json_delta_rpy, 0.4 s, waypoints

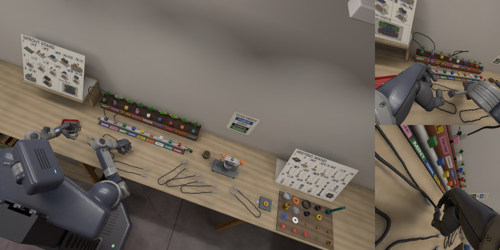R 461 -100 47, -13 -55 -83, 97 -25 1, 2, tips 18 34 107, 18 58 108, 7 43 65, -10 40 58, -21 40 53. L 405 172 207, 15 -83 -53, -98 -17 0, 12, tips 18 -28 107, 17 -66 107, 6 -43 74, -10 -40 66, -21 -39 59. Base. Camera -73 -466 1471, 53 3 -85, 30 -94 15

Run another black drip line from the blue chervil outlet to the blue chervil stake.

{"right": {"position": {"x": 46.2, "y": -29.0, "z": 11.0}, "rotation": {"roll": 18.5, "pitch": -8.9, "yaw": 0.5}, "grip": 0.00, "thumb": {"thumb_x": 1.1, "thumb_y": 10.1, "thumb_z": -6.0}, "index": {"index_x": 2.1, "index_y": -11.3, "index_z": -6.4}, "middle": {"middle_x": 0.0, "middle_y": 1.0, "middle_z": -2.0}, "ring": {"ring_x": -1.0, "ring_y": 1.5, "ring_z": -1.9}, "little": {"little_x": -0.2, "little_y": 1.5, "little_z": -1.7}}, "left": {"position": {"x": 0.0, "y": -0.3, "z": -0.1}, "thumb": {"thumb_x": -0.1, "thumb_y": 0.0, "thumb_z": 0.0}, "index": {"index_x": -0.3, "index_y": 0.2, "index_z": -0.1}, "middle": {"middle_x": 0.0, "middle_y": -0.1, "middle_z": 0.2}, "ring": {"ring_x": -0.1, "ring_y": -0.1, "ring_z": -0.5}, "little": {"little_x": 0.3, "little_y": 0.0, "little_z": 0.0}}, "base": {"forward": 0.1, "left": 0.0, "turn_left": 0.0}}
